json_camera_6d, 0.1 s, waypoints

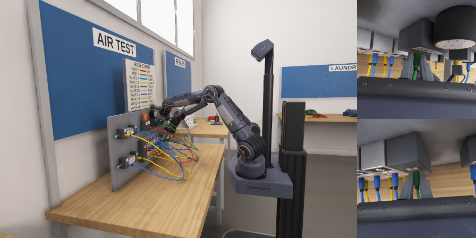R -116 151 1564, -57 82 7, 28 12 95, 12. L -140 31 1486, -35 58 74, 21 -72 66, 12. Base. Camera 511, -3 -99 -14
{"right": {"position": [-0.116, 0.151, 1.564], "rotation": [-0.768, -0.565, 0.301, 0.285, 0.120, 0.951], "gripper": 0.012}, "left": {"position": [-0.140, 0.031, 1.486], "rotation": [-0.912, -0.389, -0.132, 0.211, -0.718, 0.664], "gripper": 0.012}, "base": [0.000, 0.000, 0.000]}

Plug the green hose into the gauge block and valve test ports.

{"right": {"position": [-0.124, 0.150, 1.566], "rotation": [-0.757, -0.577, 0.305, 0.291, 0.119, 0.949], "gripper": 0.000}, "left": {"position": [-0.147, 0.030, 1.488], "rotation": [-0.905, -0.400, -0.146, 0.212, -0.721, 0.660], "gripper": 0.000}, "base": [0.000, 0.000, 0.000]}
